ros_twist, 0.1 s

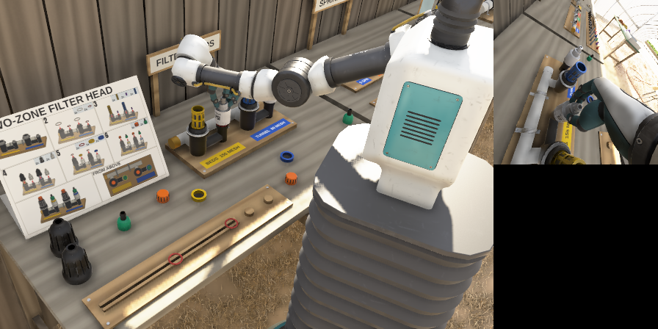R 547 -288 156, 1 0 -100, -61 -80 -1, 22, tips 16 28 124, 24 64 125, 6 65 125, -10 43 56, -22 42 51. Base. Camera -16 839 987, 29 -70 -65, -90 -43 6

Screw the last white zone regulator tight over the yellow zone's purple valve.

twist: {linear: {x: 0.000, y: 0.000, z: 0.000}, angular: {x: 0.00, y: 0.00, z: 1.52}}
gripper: {position: 0.027}
thumb: {thumb_x: -0.003, thumb_y: -0.025, thumb_z: 0.001}
index: {index_x: -0.001, index_y: 0.018, index_z: 0.001}
middle: {middle_x: 0.001, middle_y: 0.023, middle_z: 0.001}
ring: {ring_x: 0.000, ring_y: 0.000, ring_z: 0.000}
little: {little_x: 0.000, little_y: 0.000, little_z: 0.000}
cmd_vel: {linear: {x: 0.000, y: 0.000}, angular: {z: 0.00}}
